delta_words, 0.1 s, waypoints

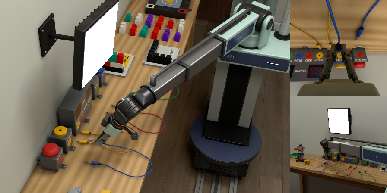R -126 1269 1229, -50 86 8, -17 0 -99, 13. Base. Camera 2120, 3 64 77, 100 -4 0

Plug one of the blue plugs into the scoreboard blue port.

R right 2 up 24 away 90 tipaway 0 close 13 B500500500
